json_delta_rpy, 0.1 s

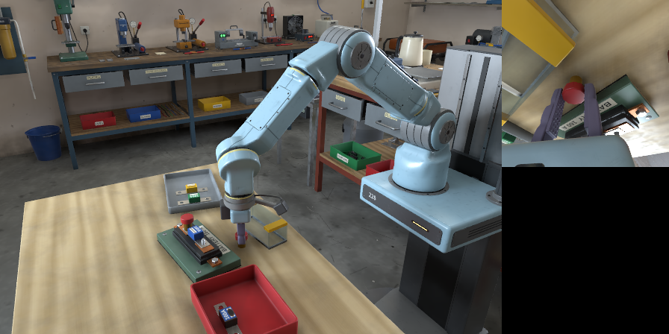R 653 43 883, 0 1 -100, 37 93 0, 28. Base. Camera 945 729 1399, -38 -82 -42, -90 43 -2

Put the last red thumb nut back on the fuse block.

{"arm": {"position": {"x": -0.1, "y": 0.0, "z": 6.2}, "rotation": {"roll": 0.0, "pitch": 0.1, "yaw": 2.8}, "grip": 0.00}}
